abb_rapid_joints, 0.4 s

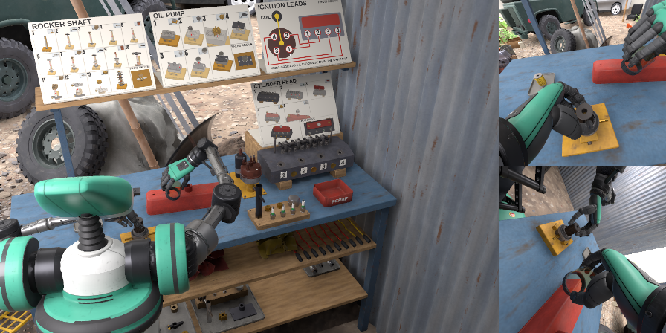R joints 98 38 -82 49 132 -88 -112, 622 -204 153, 29 27 -92, -47 88 10, 49, tips 16 13 124, 21 77 126, 4 77 125, -13 71 122, -28 73 109. L joints 82 26 -80 118 33 -88 120, 489 -63 106, 20 -46 -86, -92 -39 0, 31, tips 15 -23 124, 21 -68 125, 4 -69 125, -12 -65 122, -28 -67 109. Torso joints 227. Base. Camera -976 -265 1186, 85 -13 -51, -15 -99 0
T_ROB_R: MoveAbsJ [97.8,37.8,-81.6,49.5,131.8,-88.4,-111.7], vmax, fine, tool0;
T_ROB_R: g_MoveTo 48.6;
T_ROB_R: Set_thumb [16.3,13.4,124.5];
T_ROB_R: Set_index [20.9,76.9,125.6];
T_ROB_R: Set_middle [4.1,77.3,125.2];
T_ROB_R: Set_ring [-12.6,70.8,121.7];
T_ROB_R: Set_little [-27.8,72.9,109.1];
T_ROB_L: MoveAbsJ [81.9,26.2,-80.1,117.8,32.8,-87.9,119.7], vmax, fine, tool0;
T_ROB_L: g_MoveTo 31.2;
T_ROB_L: Set_thumb [15.3,-22.5,124.2];
T_ROB_L: Set_index [21.0,-68.2,125.0];
T_ROB_L: Set_middle [4.1,-69.2,124.6];
T_ROB_L: Set_ring [-12.4,-65.3,121.6];
T_ROB_L: Set_little [-27.5,-67.2,109.4];
Set_torso [227.5];
Set_base [0.0,0.0,0.0];

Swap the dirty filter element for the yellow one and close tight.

T_ROB_R: MoveAbsJ [97.5,37.6,-81.6,49.2,131.8,-88.3,-111.9], vmax, fine, tool0;
T_ROB_R: g_MoveTo 33.5;
T_ROB_R: Set_thumb [16.6,27.1,122.6];
T_ROB_R: Set_index [20.1,70.6,124.7];
T_ROB_R: Set_middle [4.8,70.6,123.6];
T_ROB_R: Set_ring [-12.6,70.6,121.7];
T_ROB_R: Set_little [-27.8,72.7,109.1];
T_ROB_L: MoveAbsJ [84.8,26.0,-77.0,118.1,37.4,-89.8,117.6], vmax, fine, tool0;
T_ROB_L: g_MoveTo 14.8;
T_ROB_L: Set_thumb [16.3,-32.5,122.2];
T_ROB_L: Set_index [21.2,-61.1,123.8];
T_ROB_L: Set_middle [4.1,-65.2,124.6];
T_ROB_L: Set_ring [-12.4,-62.4,121.6];
T_ROB_L: Set_little [-27.5,-65.2,109.4];
Set_torso [229.0];
Set_base [0.1,0.0,0.0];
